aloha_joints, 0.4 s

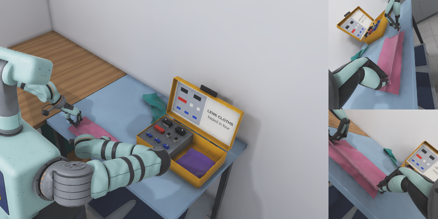R joints 76 29 -92 123 50 -108 150, 392 31 830, 14 18 -97, 98 7 16, 0, tips 11 41 104, 19 41 105, 4 39 105. L joints 54 86 -73 127 65 -34 32, 407 242 830, 0 0 -100, -71 71 0, 0, tips 11 -36 103, 15 -45 105, 3 -43 103. Torso joints 225. Base. Camera -219 -754 1910, 60 47 -65, 65 -75 6
[0.935, 1.502, -1.270, 2.208, 1.138, -0.595, 0.563, 0.00, 0.011, -0.036, 0.103, 0.015, -0.045, 0.105, 0.003, -0.043, 0.103, 1.327, 0.505, -1.607, 2.139, 0.866, -1.884, 2.625, 0.00, 0.011, 0.041, 0.104, 0.019, 0.041, 0.105, 0.004, 0.039, 0.105, 0.225, 0.000, 0.000, 0.000]

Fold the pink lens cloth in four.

[0.916, 1.504, -1.270, 2.214, 1.115, -0.588, 0.571, 0.00, 0.015, -0.052, 0.096, 0.016, -0.032, 0.100, 0.004, -0.040, 0.102, 1.324, 0.517, -1.623, 2.150, 0.840, -1.823, 2.584, 0.00, 0.015, 0.061, 0.095, 0.016, 0.026, 0.098, 0.004, 0.032, 0.102, 0.225, 0.000, 0.000, 0.000]
